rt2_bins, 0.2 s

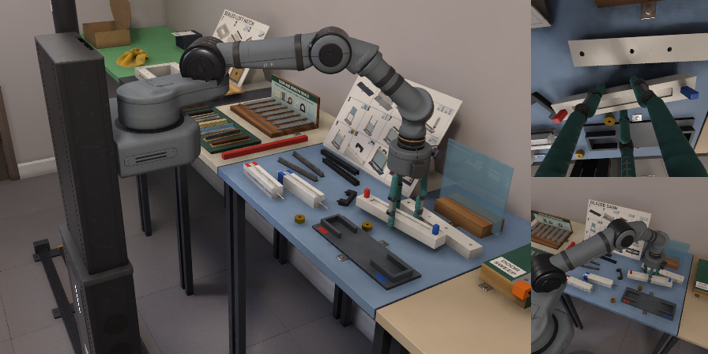R 613 -261 34, 1 0 -100, 61 -79 0, 57. Base. Camera -295 -1159 769, 44 77 -45, 87 -49 1

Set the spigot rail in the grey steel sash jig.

0 106 121 145 124 122 120 160 128 128 128
